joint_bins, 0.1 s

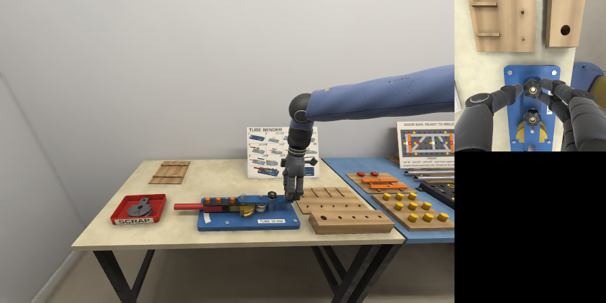R joints 120 25 -117 104 -71 23 -26, 752 -80 119, 0 0 -100, -98 -22 0, 30, tips 0 -25 176, 15 28 179, -15 27 179. Torso joints 588. Base. Camera 145 19 584, 86 24 -44, 26 -97 0

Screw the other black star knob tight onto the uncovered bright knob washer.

128 128 128 128 128 128 135 18 128 135 125 128 123 126 128 123 126 128 128 128 128
